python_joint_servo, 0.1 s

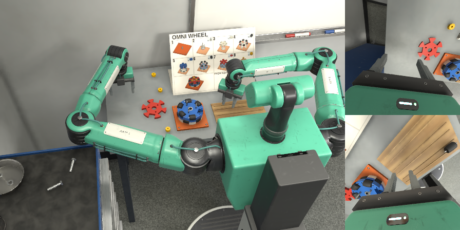R joints 91 22 -92 112 -90 88 -56, 473 -5 95, 0 1 -100, -55 -83 -1, 35. L joints 106 69 -101 96 96 -93 27, 569 469 156, -1 0 -100, 0 -100 0, 85. Torso joints 567. Base. Camera -615 450 1362, 64 -11 -76, -17 -99 1
right.servo_j([1.594, 0.377, -1.599, 1.950, -1.564, 1.532, -0.983])
right.gripper.move(0.035)
left.servo_j([1.842, 1.204, -1.763, 1.681, 1.672, -1.625, 0.472])
left.gripper.move(0.085)
torso.move(0.567)
base.move(0.000, 0.000, 0.000)

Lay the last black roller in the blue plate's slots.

right.servo_j([1.587, 0.510, -1.606, 2.076, -1.569, 1.540, -1.174])
